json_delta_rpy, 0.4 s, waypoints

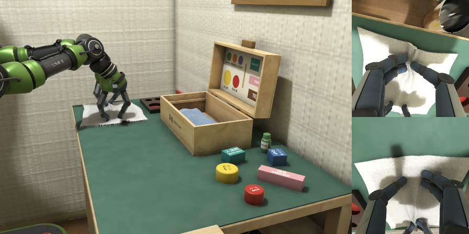R 456 3 20, 0 0 -100, -100 0 0, 28, tips 0 -15 147, 12 31 147, -12 29 147. L 456 168 16, 0 0 -100, 99 11 0, 3, tips 0 8 139, 12 -13 143, -12 -12 143. Base. Camera 299 -1071 397, 31 89 -34, 94 -33 0

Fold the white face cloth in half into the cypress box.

{"right": {"position": {"x": -0.6, "y": -0.4, "z": -3.6}, "rotation": {"roll": 0.0, "pitch": -0.1, "yaw": -0.1}, "grip": 0.00, "thumb": {"thumb_x": 0.0, "thumb_y": 32.4, "thumb_z": -18.6}, "index": {"index_x": 0.0, "index_y": -31.1, "index_z": -9.8}, "middle": {"middle_x": 0.0, "middle_y": -31.2, "middle_z": -10.7}}, "left": {"position": {"x": 0.4, "y": 0.4, "z": -0.1}, "rotation": {"roll": 0.0, "pitch": -0.2, "yaw": 0.0}, "grip": 0.00, "thumb": {"thumb_x": 0.0, "thumb_y": -19.1, "thumb_z": -9.3}, "index": {"index_x": 0.0, "index_y": 19.1, "index_z": -6.5}, "middle": {"middle_x": 0.0, "middle_y": 18.6, "middle_z": -6.5}}}
